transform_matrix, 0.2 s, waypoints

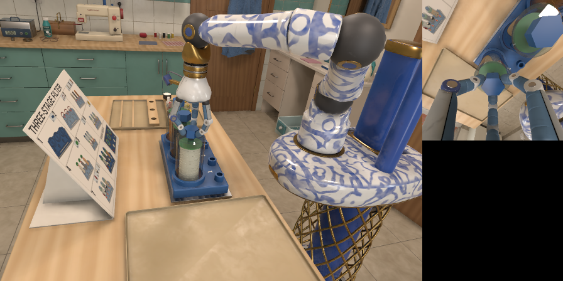R 483 -2 201, 0 0 -100, -99 -15 0, 31, tips 0 -24 146, 21 12 146, -19 12 147. Base. Camera 648 661 552, -28 -83 -49, -96 27 9
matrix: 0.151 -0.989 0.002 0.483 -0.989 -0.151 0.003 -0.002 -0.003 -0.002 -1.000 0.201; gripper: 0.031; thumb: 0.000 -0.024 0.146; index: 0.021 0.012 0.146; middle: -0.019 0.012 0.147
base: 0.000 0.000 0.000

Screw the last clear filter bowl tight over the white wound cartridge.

matrix: 0.662 -0.750 -0.001 0.483 -0.750 -0.662 0.003 -0.002 -0.003 -0.002 -1.000 0.201; gripper: 0.054; thumb: 0.000 -0.034 0.146; index: 0.033 0.018 0.146; middle: -0.029 0.018 0.147
